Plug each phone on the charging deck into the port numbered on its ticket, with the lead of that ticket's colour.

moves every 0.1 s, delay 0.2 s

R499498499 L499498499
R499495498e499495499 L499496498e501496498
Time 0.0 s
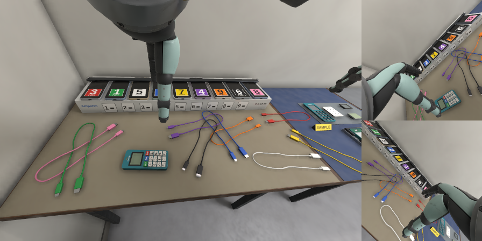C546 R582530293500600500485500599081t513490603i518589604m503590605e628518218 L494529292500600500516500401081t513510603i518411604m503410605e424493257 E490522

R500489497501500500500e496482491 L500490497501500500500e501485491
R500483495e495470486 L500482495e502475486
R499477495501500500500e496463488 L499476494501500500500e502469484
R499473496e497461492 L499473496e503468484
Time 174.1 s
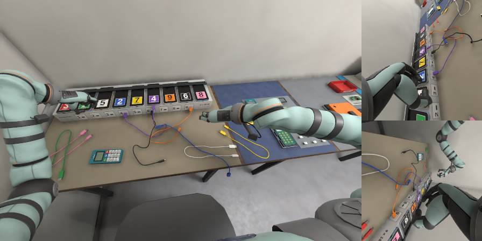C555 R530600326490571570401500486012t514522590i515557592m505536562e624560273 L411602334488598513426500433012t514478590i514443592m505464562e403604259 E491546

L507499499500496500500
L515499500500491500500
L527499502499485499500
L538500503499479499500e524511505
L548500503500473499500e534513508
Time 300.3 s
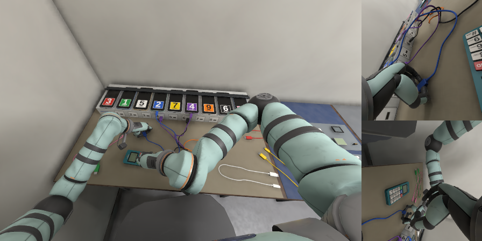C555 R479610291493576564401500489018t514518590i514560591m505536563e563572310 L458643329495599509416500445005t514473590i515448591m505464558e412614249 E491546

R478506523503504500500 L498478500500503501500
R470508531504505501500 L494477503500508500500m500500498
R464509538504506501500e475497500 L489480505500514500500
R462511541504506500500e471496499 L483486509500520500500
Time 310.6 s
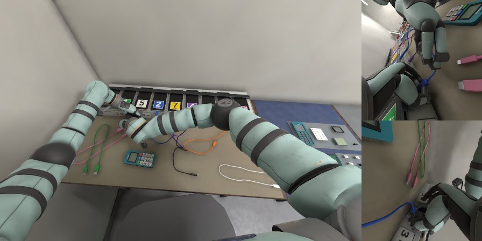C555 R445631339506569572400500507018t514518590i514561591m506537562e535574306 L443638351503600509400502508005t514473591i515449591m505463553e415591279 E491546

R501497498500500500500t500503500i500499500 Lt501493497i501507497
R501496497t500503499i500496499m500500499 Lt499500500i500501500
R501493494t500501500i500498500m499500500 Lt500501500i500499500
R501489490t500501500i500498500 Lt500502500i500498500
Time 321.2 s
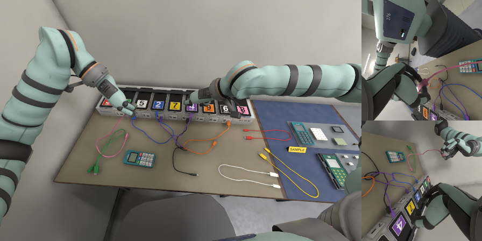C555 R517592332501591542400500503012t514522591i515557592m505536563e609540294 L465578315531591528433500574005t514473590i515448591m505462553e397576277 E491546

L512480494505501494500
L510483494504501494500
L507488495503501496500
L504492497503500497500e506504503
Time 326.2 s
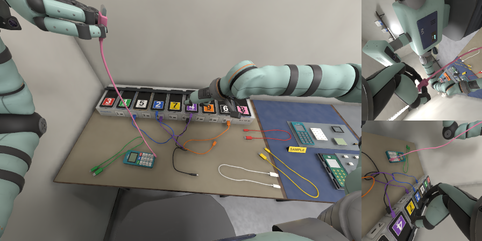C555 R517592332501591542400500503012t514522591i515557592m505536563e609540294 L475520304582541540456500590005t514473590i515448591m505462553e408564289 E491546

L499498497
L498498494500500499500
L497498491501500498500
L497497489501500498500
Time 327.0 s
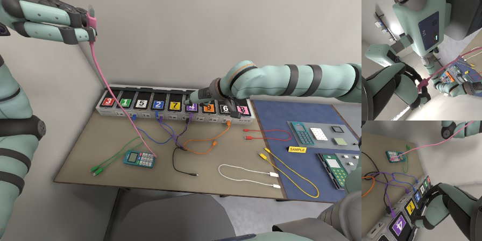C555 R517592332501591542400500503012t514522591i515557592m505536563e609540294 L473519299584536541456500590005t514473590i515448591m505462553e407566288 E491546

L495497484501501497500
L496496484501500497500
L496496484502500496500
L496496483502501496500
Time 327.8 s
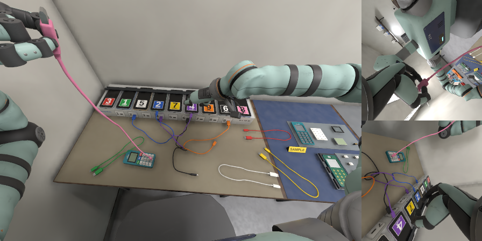C555 R517592332501591542400500503012t514522591i515557592m505536563e609540294 L469516286587525542456500590005t514473590i515448591m505462553e404571285 E491546

L497497491
L499498494500501499500
L500498496
Lt501493498i501508496
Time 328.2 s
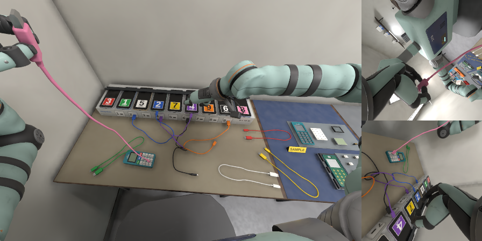C555 R517592332501591542400500503012t514522591i515557592m505536563e609540294 L468515282588521543456500590005t514473590i515448591m505462553e403572284 E491546

hold
hold
hold
hold
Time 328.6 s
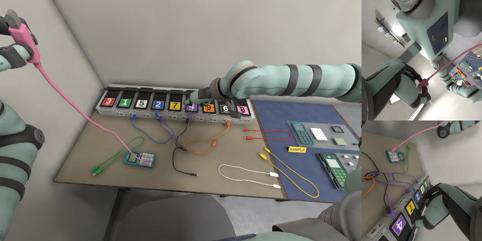C555 R517592332501591542400500503012t514522591i515557592m505536563e609540294 L468515281588521542457500590005t515473591i515448591m505462553e403573284 E491546

hold
hold
hold
hold
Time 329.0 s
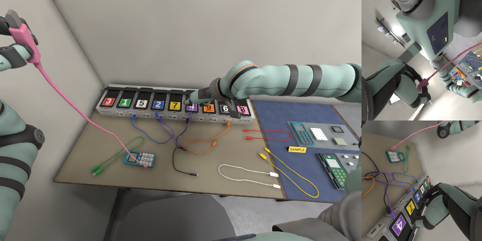C555 R517592332501591542400500503012t514522591i515557592m505536563e609540294 L468515281588521542457500590005t515473591i515448591m505462553e403573284 E491546

hold
hold
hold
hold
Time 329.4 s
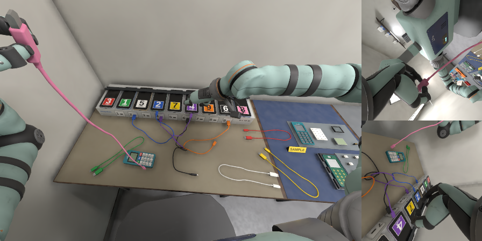C555 R517592332501591542400500503012t514522591i515557592m505536563e609540294 L468515281588521542457500590005t515473591i515448591m505462553e403573284 E491546

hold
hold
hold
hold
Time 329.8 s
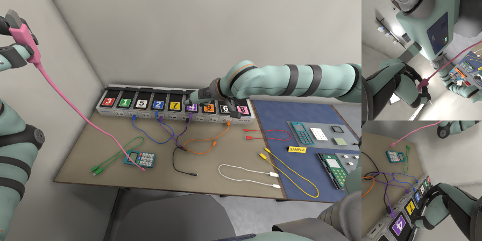C555 R517592332501591542400500503012t514522591i515557592m505536563e609540294 L468515281588521542457500590005t515473591i515448591m505462553e403573284 E491546

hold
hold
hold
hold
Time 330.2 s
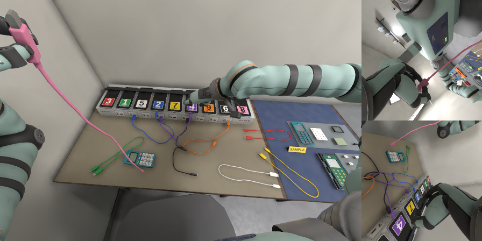C555 R517592332501591542400500503012t514522591i515557592m505536563e609540294 L468515281588521542457500590005t515473591i515448591m505462553e403573284 E491546

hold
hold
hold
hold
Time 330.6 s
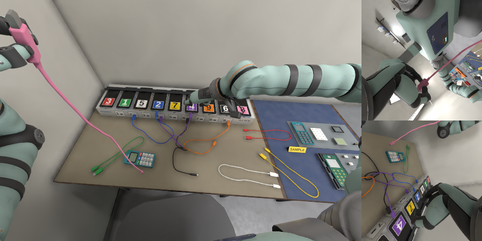C555 R517592332501591542400500503012t514522591i515557592m505536563e609540294 L468515281588521542457500590005t515473591i515448591m505462553e403573284 E491546

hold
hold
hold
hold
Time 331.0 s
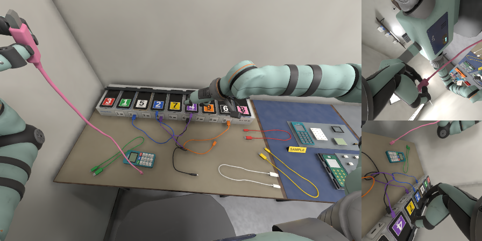C555 R517592332501591542400500503012t514522591i515557592m505536563e609540294 L468515281588521542457500590005t515473591i515448591m505462553e403573284 E491546

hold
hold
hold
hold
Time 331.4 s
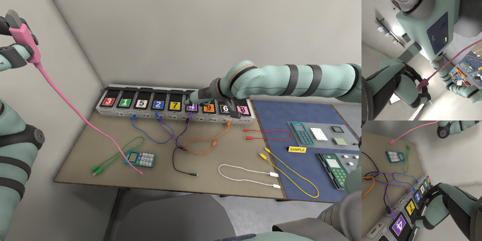C555 R517592332501591542400500503012t514522591i515557592m505536563e609540294 L468515281588521542457500590005t515473591i515448591m505462553e403573284 E491546

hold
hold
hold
L500499499
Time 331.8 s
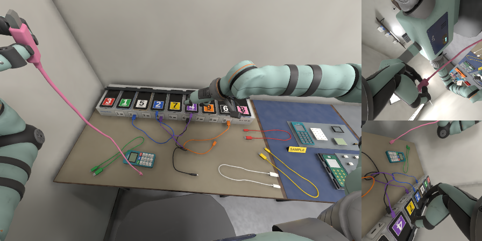C555 R517592332501591542400500503012t514522591i515557592m505536563e609540294 L468515281588521542457500590005t515473591i515448591m505462553e403573284 E491546

L501501499
L502503499500500501500
L503506498500500502500e504505500
L505509498499500503500
L508512500498499504500
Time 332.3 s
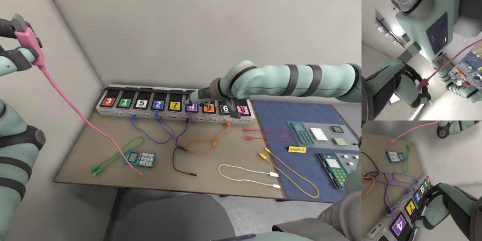C555 R517592332501591542400500503012t514522591i515557592m505536563e609540294 L468516281588522542457500590005t515473591i515448591m505462553e404573283 E491546

L510515501498499505500
L512517503497499506500
L514518505496498507500
L517519508496496509500
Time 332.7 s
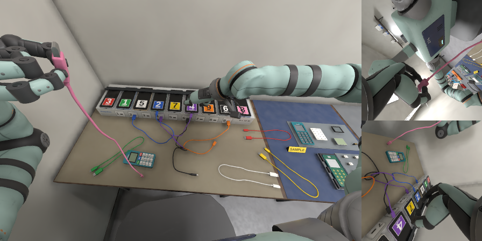C555 R517592332501591542400500503012t514522591i515557592m505536563e609540294 L471522282586527543456500590005t515473591i515448591m505462553e405576283 E491546

L519519509495496510500
L520520510494496510500
L520522511493495511500
L520525511493494512500e507499505
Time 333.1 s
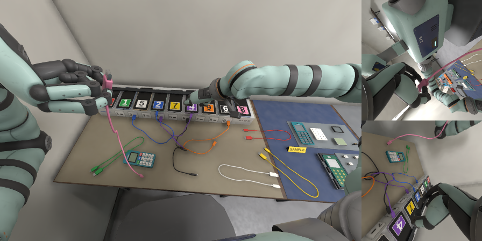C555 R517592332501591542400500503012t514522591i515557592m505536563e609540294 L479532285580541544452500588005t515473591i515448591m505462553e406576283 E491546

L520527512492493513500e508499505
L520529512491492513500e507498505
L520529512491492513500e508497505
L518526511492493512500e509498506
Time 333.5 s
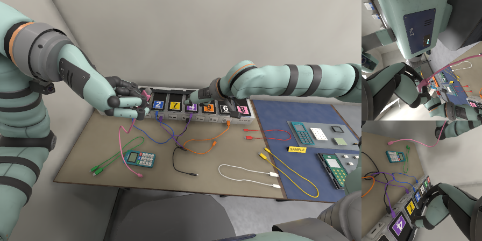C555 R517592332501591542400500503012t514522591i515557592m505536563e609540294 L487544291567559544445500583005t515473591i515448591m505462553e408575285 E491546

L515522509493494510500
L511516506494496507500
L507509504496497504500
hold
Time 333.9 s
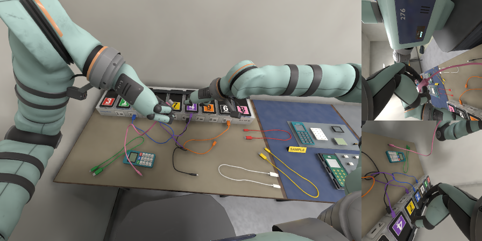C555 R517592332501591542400500503012t514522591i515557592m505536563e608540294 L495556296551576542436500577005t515473591i515448591m505462553e412574288 E491546

L500500499
hold
hold
hold
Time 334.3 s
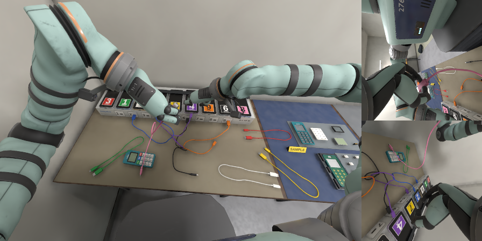C555 R517592332501591542400500503012t514522591i515557592m505536563e608540294 L497559297547579540434500576005t515473591i515448591m505462553e413574288 E491546

hold
hold
hold
hold
